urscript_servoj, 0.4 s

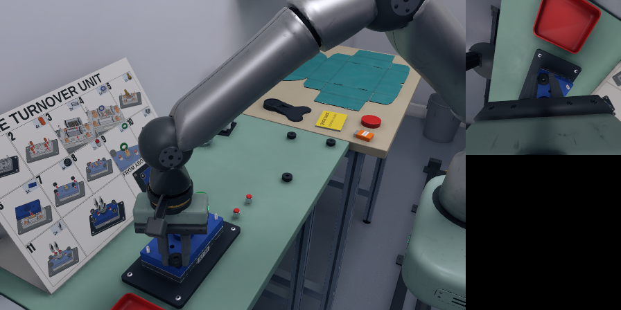R joints -38 43 6 84 -5 53 -72, 480 401 929, 0 0 -100, 88 47 0, 22. Torso joints 536. Base. Camera 157 808 1467, 39 -74 -54, -88 -48 1
servoj([-0.6671, 0.7492, 0.1075, 1.4735, -0.0899, 0.9231, -1.2603])
rq_move(203)
set_torso([0.536])
set_base([0.000, 0.000, 0.0000])

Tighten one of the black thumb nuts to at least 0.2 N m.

servoj([-0.8170, 0.7521, -0.1161, 1.4714, 0.0915, 0.9250, -0.4889])
rq_move(254)
